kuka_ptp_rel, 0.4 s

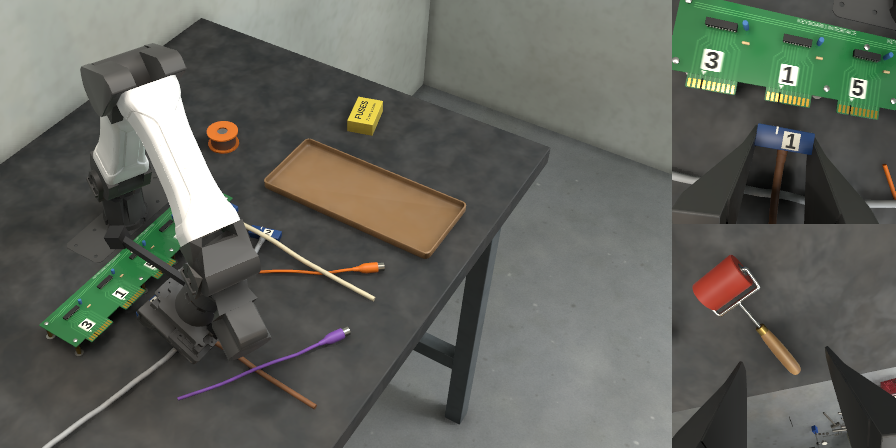R joints 0 22 78 77 88 1, 397 -293 920, 4 4 -100, 3 100 4, 75. L joints 25 27 105 76 79 21, 238 166 830, -48 1 -88, 2 100 1, 47. Camera 870 -367 1775, -38 60 -71, 84 54 0

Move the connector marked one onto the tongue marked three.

L: PTP_REL {A1 1.52, A2 0.09, A3 -3.47, A4 2.67, A5 -1.41, A6 2.93}
L: GRIP(37.4)
